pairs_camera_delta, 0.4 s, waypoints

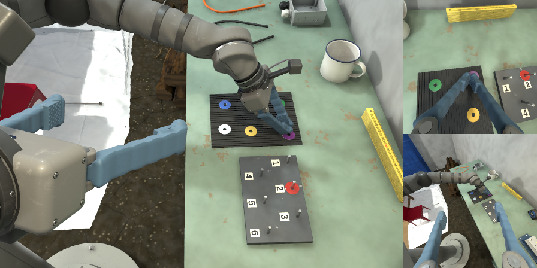R -90 -10 353, 27 -25 93, 95 20 -22, 124. L 201 -17 827, 56 59 58, -27 79 -55, 0. Camera 692, -3 -58 -82

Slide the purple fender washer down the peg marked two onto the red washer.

R: position x=+1 y=+0 z=+0 rotation rx=+0.0 ry=+0.0 rz=+0.0 | L: position x=+9 y=+11 z=-3 rotation rx=+0.0 ry=+0.1 rz=+0.0
